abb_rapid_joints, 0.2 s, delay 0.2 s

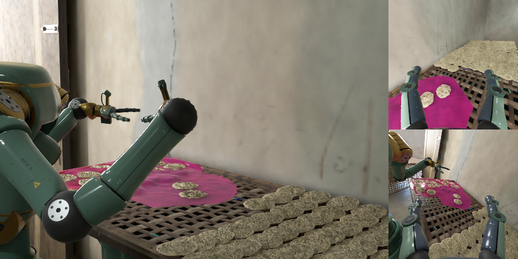R joints 51 33 -15 102 127 -81 25, 377 -75 1107, -18 98 -7, 91 20 36, 83, tips 0 -50 96, 0 49 97. L joints -27 20 75 139 102 -59 48, 248 362 1035, 98 -18 -7, -19 -97 -17, 83, tips 0 50 96, 0 -49 97. Torso joints 334. Camera 438 -1083 1240, 0 99 -17, 100 0 2
T_ROB_R: MoveAbsJ [51.3,33.3,-14.7,101.9,126.6,-81.4,24.9], vmax, fine, tool0;
T_ROB_R: g_MoveTo 83.2;
T_ROB_R: Set_thumb [0.0,-49.5,96.4];
T_ROB_R: Set_index [0.0,49.0,96.9];
T_ROB_L: MoveAbsJ [-27.2,19.8,75.0,139.2,101.6,-58.5,48.3], vmax, fine, tool0;
T_ROB_L: g_MoveTo 83.2;
T_ROB_L: Set_thumb [0.0,49.7,96.4];
T_ROB_L: Set_index [0.0,-49.4,96.7];
Set_torso [333.8];

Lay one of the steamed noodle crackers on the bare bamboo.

T_ROB_R: MoveAbsJ [49.9,31.8,-14.0,100.2,125.3,-83.0,24.4], vmax, fine, tool0;
T_ROB_L: MoveAbsJ [-27.8,20.0,73.3,138.7,100.3,-58.0,48.1], vmax, fine, tool0;
Set_torso [376.2];
